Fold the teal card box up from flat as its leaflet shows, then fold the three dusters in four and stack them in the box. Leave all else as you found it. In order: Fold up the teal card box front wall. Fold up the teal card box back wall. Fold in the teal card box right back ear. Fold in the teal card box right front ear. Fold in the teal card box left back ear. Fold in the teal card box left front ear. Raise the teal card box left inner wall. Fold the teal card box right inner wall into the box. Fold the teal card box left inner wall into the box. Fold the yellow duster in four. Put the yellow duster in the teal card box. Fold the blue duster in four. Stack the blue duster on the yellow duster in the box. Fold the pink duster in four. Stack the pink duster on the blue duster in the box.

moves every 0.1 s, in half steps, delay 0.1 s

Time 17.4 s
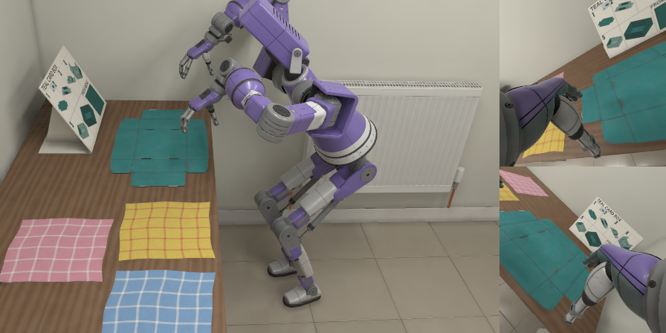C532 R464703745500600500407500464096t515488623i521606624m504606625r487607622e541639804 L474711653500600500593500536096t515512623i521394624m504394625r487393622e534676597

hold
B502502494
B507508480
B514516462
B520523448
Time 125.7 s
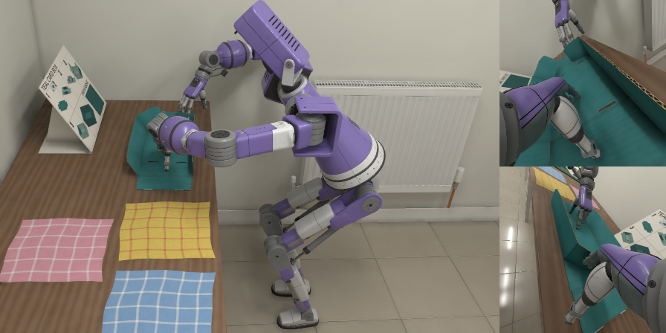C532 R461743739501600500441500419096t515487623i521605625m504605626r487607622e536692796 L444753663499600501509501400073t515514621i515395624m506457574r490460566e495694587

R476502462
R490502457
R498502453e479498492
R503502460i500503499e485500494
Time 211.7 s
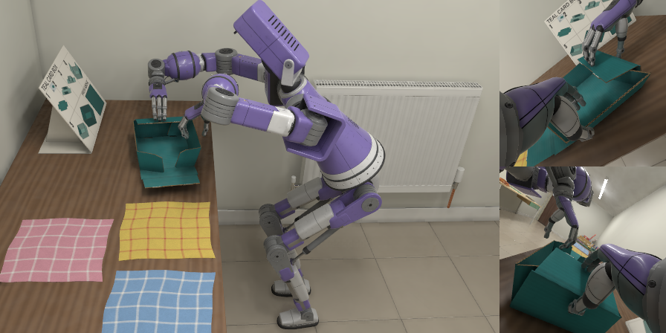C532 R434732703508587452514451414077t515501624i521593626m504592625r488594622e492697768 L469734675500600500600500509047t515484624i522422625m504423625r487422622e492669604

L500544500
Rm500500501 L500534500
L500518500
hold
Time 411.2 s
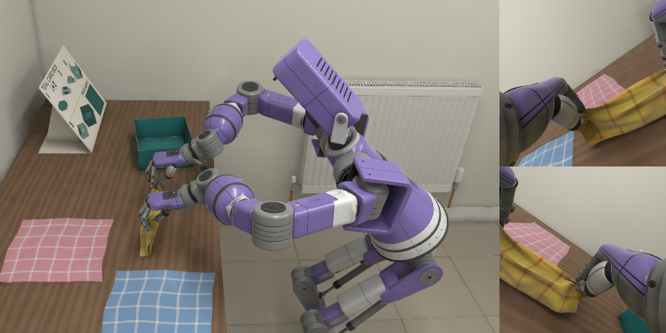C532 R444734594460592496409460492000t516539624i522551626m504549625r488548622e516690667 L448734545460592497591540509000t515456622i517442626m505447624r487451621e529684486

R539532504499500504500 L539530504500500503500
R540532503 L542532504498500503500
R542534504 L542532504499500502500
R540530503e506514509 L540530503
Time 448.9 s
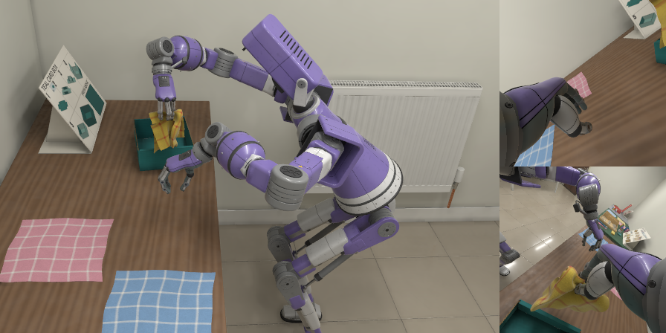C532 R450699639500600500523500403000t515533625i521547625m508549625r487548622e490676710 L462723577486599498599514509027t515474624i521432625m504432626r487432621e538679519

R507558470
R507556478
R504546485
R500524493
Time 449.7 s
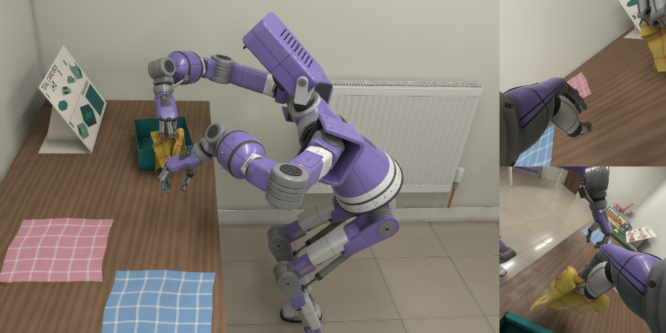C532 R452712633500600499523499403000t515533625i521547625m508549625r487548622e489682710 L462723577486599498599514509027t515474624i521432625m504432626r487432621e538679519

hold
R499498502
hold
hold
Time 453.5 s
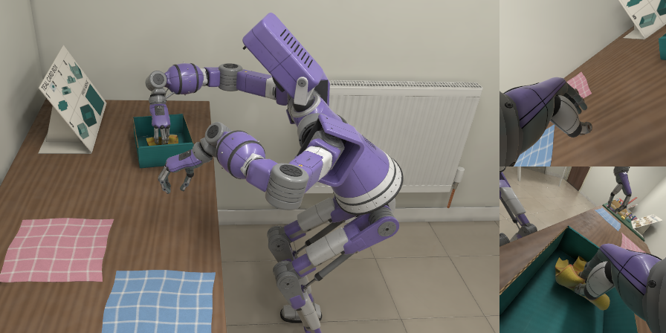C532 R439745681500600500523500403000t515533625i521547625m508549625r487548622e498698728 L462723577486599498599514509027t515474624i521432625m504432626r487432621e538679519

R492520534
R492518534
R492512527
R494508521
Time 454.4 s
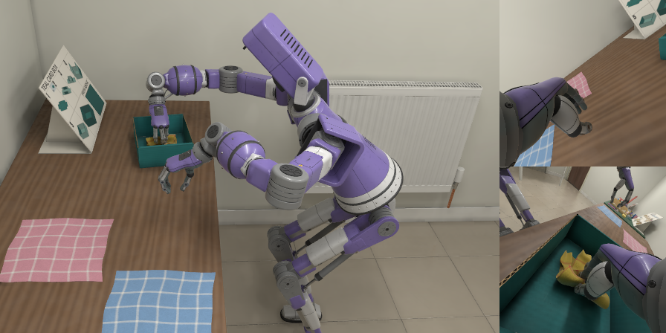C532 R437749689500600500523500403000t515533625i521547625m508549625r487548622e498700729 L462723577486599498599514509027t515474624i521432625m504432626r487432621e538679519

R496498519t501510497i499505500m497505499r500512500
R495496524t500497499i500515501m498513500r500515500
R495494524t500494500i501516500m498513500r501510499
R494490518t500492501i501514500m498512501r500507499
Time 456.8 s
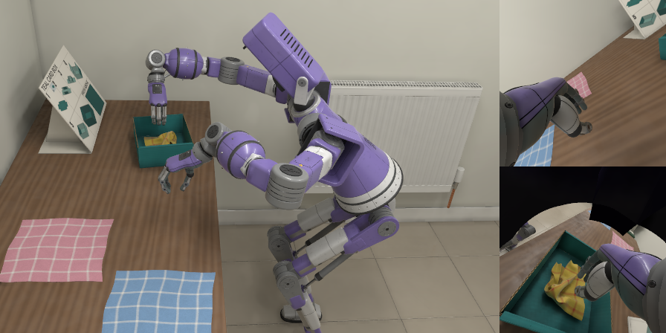C532 R435728693500600500512500401009t515537623i521560624m504562625r487561622e499690731 L462724577486599498599514509027t515474624i521432625m504432626r487432621e538679519

R495476494500534500500t500495502i500501501m500499501
R495482494498532499500t500502500i500498500m500499500
R495490494498532499500t501510497i499494499m500497499
R496496492500532500500t500497501i500501500m500499500
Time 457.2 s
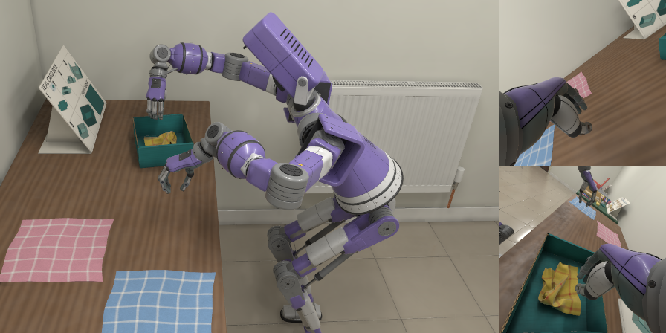C532 R434723692501600500488500401008t515537623i521559625m504561625r487561622e502688735 L462723577486599498599514509027t515474624i521432625m504432626r487432621e538679519

R497498488500534500500i500503501m500501501
R499500484501534498500
R500500480501532498500
R500500477502532501500
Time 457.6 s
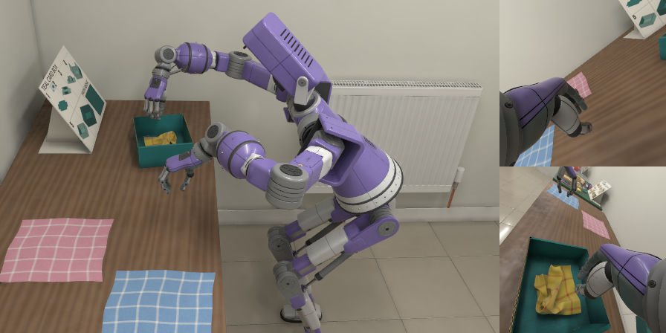C532 R433723689501600501464501407012t515533624i521560625m504561625r487561622e506688738 L462724577486599498599514509027t515474624i521432625m504432626r487432621e538679519

R500500477502532501500e512488511
R501500476501532498500
R500500473501532498500
R499500472500534500500
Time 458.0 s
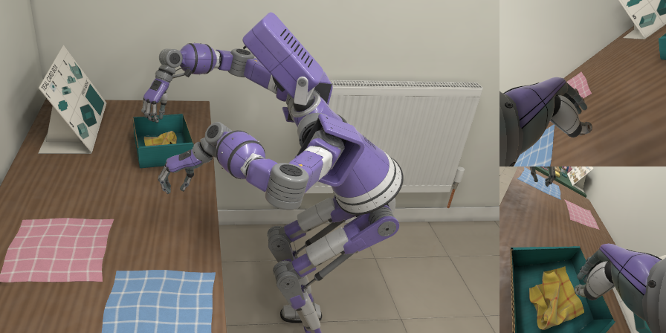C532 R433723684502600502443502418013t515533624i521560625m504561626r487561622e507686740 L462723577486599498599514509027t515474624i521432625m504432626r487432621e538679519

R498500476500534500500
R500500477500532500500
R498500479501532498500
R497502480501534498500
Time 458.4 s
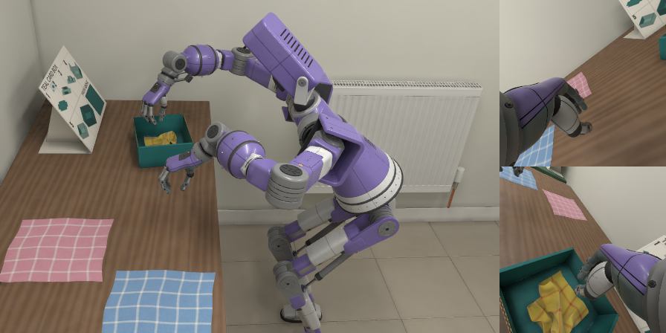C532 R433723679503600502425503434013t515533624i521560625m504561626r487561622e507685739 L462723577486599498599514509027t515474624i521432625m504432626r487432621e538679519

R496506485502534497500
R496512485502532497500e490486487
R495518486502532497500
R495526486502532497500
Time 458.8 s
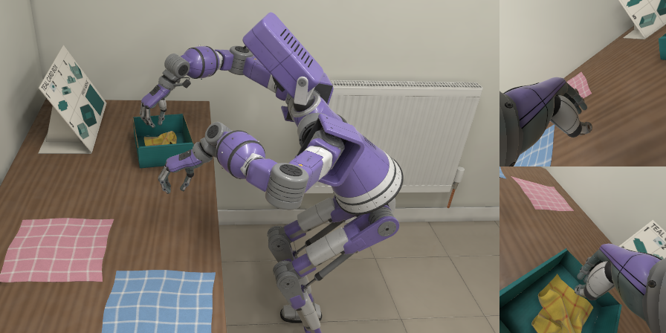C532 R432725676505600502412506454013t515533624i521560625m504561626r487561622e505682737 L462723577486599498599514509027t515474624i521432625m504432626r487432621e538678519

R496534489501532496500
R495538494501524496500
R495544496501518498500
R496552499
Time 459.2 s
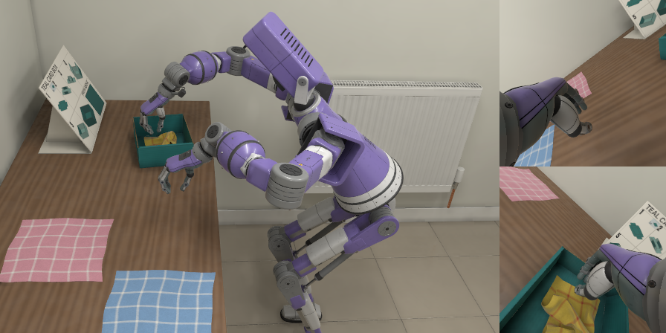C532 R431730674508600502405508471013t515533624i521560625m504561626r487561622e503684735 L462724577486599498599514509027t515474624i521432625m504432626r487432621e538678519

R497556498500502500500
R498562499e495516496
R498556499e495518496
R500546500e497516498
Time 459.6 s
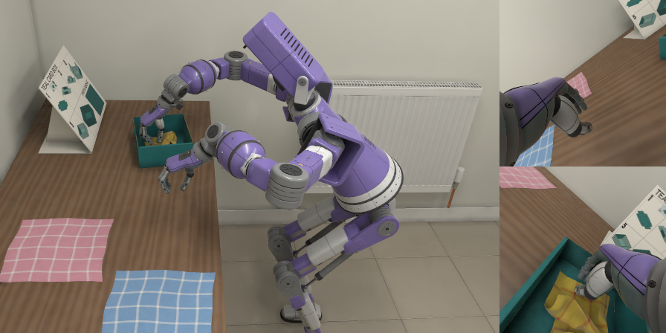C532 R431742673509600502404509475013t515533624i521560625m504561626r487561622e502688734 L462724577486599498599514509027t515474624i521432625m504432626r487432621e538678519

R502534501
R500516500
hold
R500500500
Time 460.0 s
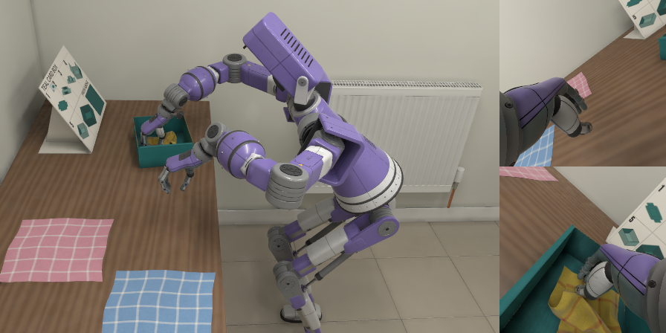C532 R431750673509600502404509475013t515533624i521560625m504561626r487561622e501690734 L462723577486599498599514509027t515474624i521432625m504432626r487432621e538678519

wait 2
R500502500
R502506501
R502510501
R503512502
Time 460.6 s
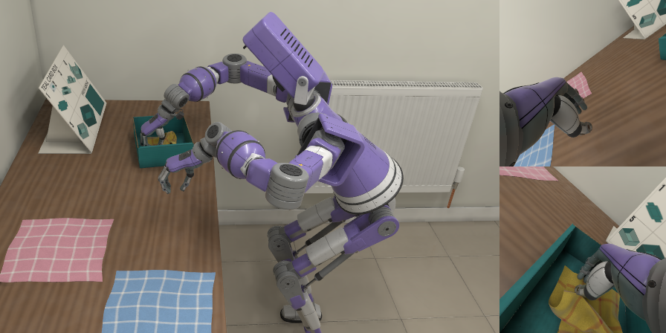C532 R431750674509600502404509475013t515533624i521560625m504561626r487561622e501691734 L462724577486599498599514509027t515474624i521432625m504432626r487432621e538678519

R503510502502502501500
R503510502
hold
hold
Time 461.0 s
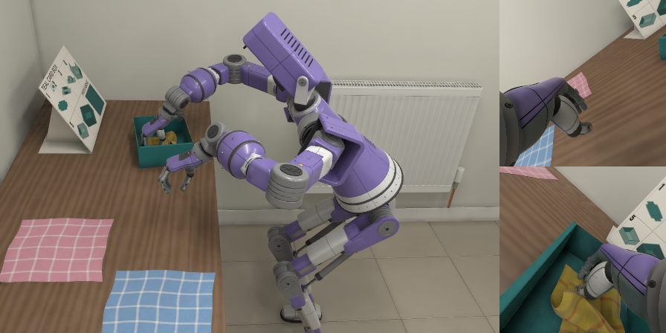C532 R431751674507600502403508476012t515533624i521560625m504561625r487561622e502691734 L462723577486599498599514509027t515474624i521432625m504432626r487432621e538678519

R505508504t500497500i500504500m500503500r500503500
R508508503501498498500t500491500i500511500m500510500r500508500
R509508504500498500500t500483500i500518500m500517500r500510500
R509508504t500477499i500524499m500522500r500514500
R508506503499500502500t500479499i500529498m500527499r500517500
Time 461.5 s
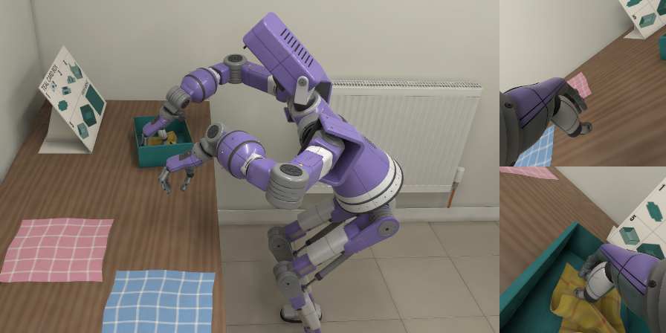C532 R432751674507600502404507475028t515525624i521567625m504568624r487568622e502691735 L462723577486599498599514509027t515474624i521432625m504432626r487432621e538678519

R506508502t500484500i500530497m500530498r501515501
R506508502t499486500i500529495m500531497r500517500
R508504503500500500500t499483500i500511500m500524496r500516499
R508504503t500484499i500497503m500517497r500517499
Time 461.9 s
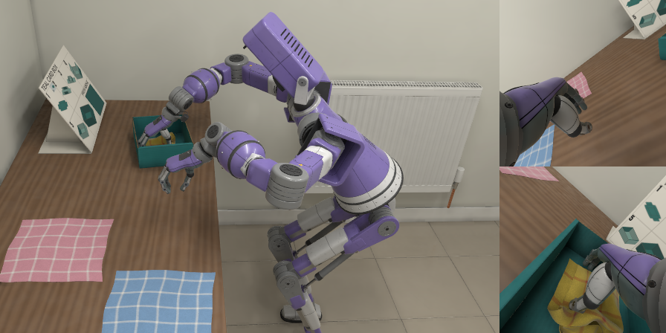C532 R433752674506600502403506475084t515504624i521605622m504602623r488587622e504692736 L462724577486599498599514509027t515474624i521432625m504432626r487432621e538678519

R506504502t500489498i500490505m500509499r500510499
R506500502500500500500m500501501r500502500
R506500502499500502500t501498499i500494501m500496502r500498500
R506502502t501504501i500495501m500488504
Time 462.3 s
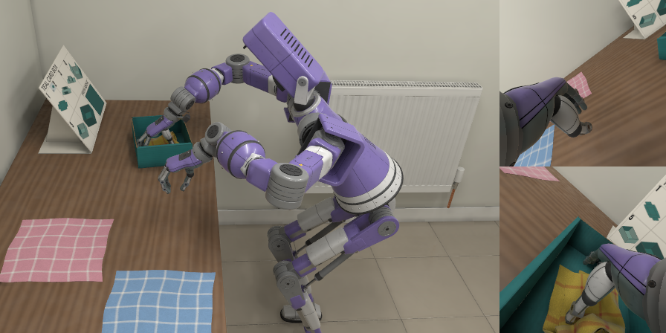C532 R435752675505600501403505475096t515488623i521602625m504616621r488602621e505692738 L462723577486599498599514509027t515474624i521432625m504432626r487432621e538678519

R507502500t500506502i500496501m500486504
R509502502m500488502
R509502502m500490502
R508504503t500502500i500501499m500491501
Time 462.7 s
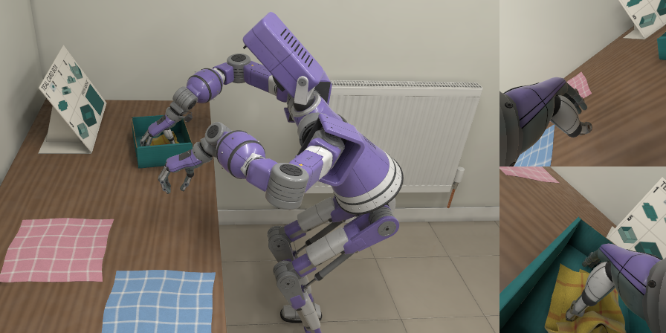C532 R436752675504600501403504474093t515493625i521598626m504604624r488601621e506692739 L462723577486599498599514509027t515474624i521432625m504432626r487432621e538678519

R508504503500500500500m500493501
R508504503m500494501
R509504502i500501500
R509504502
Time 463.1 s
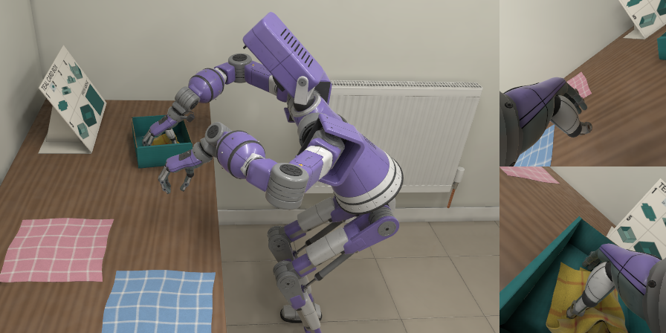C532 R438752676503600501403503474089t515495625i521599625m504599625r488601621e507692740 L462723577486599498599514509027t515474624i521432625m504432626r487432621e538678519

R508504503
R508504503t501499499
R508504503
R509504502
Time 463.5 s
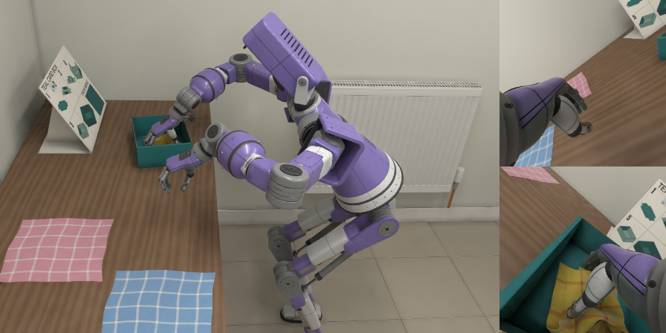C532 R439752676503600501403503474089t515495624i521599625m504598625r488601621e508692741 L462723577486599498599514509027t515474624i521432625m504432626r487432621e538678519

R509504502t500499500m500498500
R508504503
R508504503500500500500
hold
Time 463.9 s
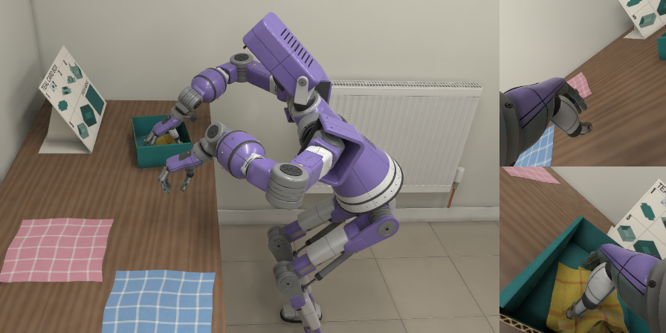C532 R440752676503600501403503474090t515494624i521599625m504599625r488601621e509692742 L462723577486599498599514509027t515474624i521432625m504432626r487432621e538678519

Rm500499501
Rt500499501
hold
hold
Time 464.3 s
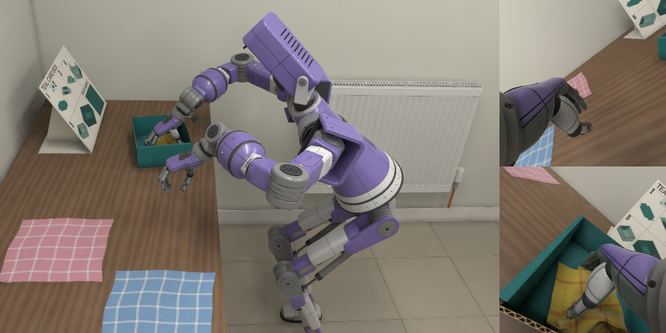C532 R441752676502600501403502474090t515494624i521599625m504598626r488601621e509692742 L462723577486599498599514509027t515474624i521432625m504432626r487432621e538678519

Rm501500500
R500502500t500501500i500497500m500498500r500497500
R500492500t500507500i500491500m500492500r500491500
R500480500t500510500i500490500m500490500r500489500
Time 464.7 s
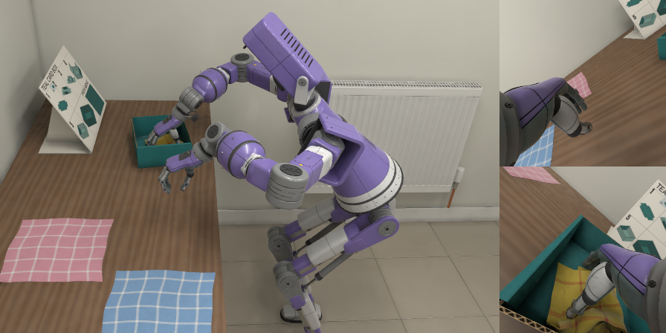C532 R441751676503600501403503474084t515496625i521595626m504596626r488597621e509692742 L462724577486599498599514509027t515474624i521432625m504432626r487432621e538678519

R497460500500502500500t500509500i500496500m500496500r500495500
R496448499t500502500i500497500m500497500r500496500
R496444499t500502500r500498500e502474501
R496444502499500502500t500509500i500494500m500496499r500494500e501472498
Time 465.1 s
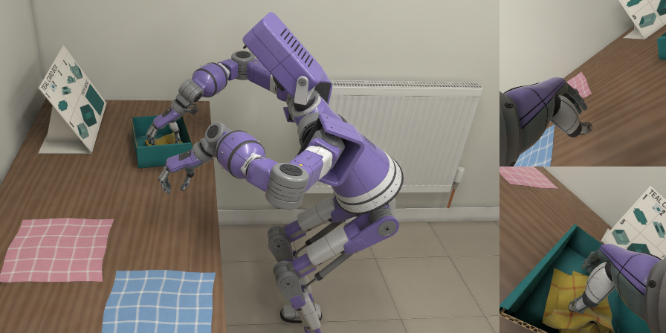C532 R440742676503600501403503475070t515504625i521589625m504589626r488589621e509689742 L462724577486599498599514509027t515474624i521432625m504432626r487432621e538679519

R495444504t500499500i500499500m500499500r500499500
R495444506t500501500i500498500m500499500r500501500
R494446508502500501500t500497499i500502500m500501500
R493444510500500503500
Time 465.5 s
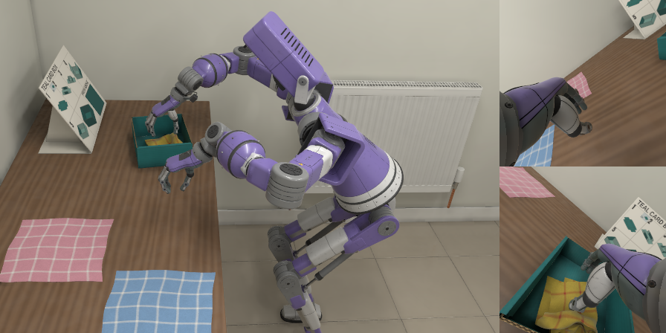C532 R439730678502600500403502475066t515506625i521586625m504588625r488588621e510684742 L462724577486599498599514509027t515474624i521432625m504432626r487432621e538678519

R494454508
R497468508
R498484503
R500494500
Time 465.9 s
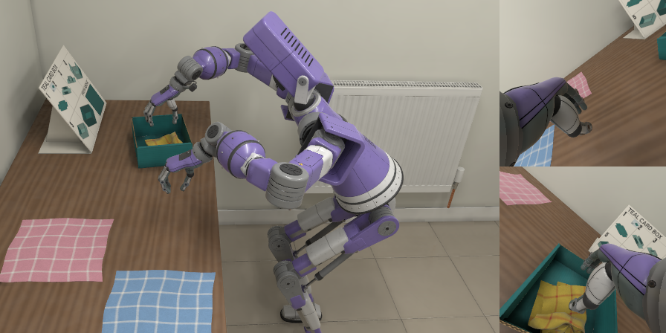C532 R438723679501600500403501475068t515505624i521588625m504588625r488588621e510682742 L462723577486599498599514509027t515474624i521432625m504432626r487432621e538678519

hold
hold
R505504494500494500500t500504500i500498500m500497500r500497500
R508508486500486500500t500506500i500495500m500495500r500495500
R514514481500478500500t500506500m500495500r500495500
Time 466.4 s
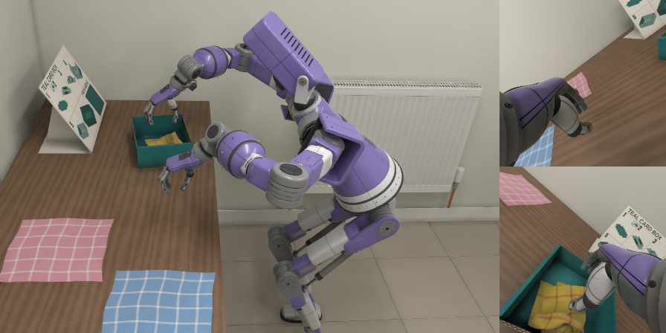C532 R439723678501600500403501474066t515506624i521587625m504588625r488588621e510682742 L462723577486599498599514509027t515474624i521432625m504432626r487432621e538678519

R517518478499472502500t500506500i500495500m500495500r500495500
R517524480499470502500t500501500i500499500m500499500r500496500
R515528484499472502500t500509500i500495500m500497500e505506506
R514536488500478500500t500501500i500498500
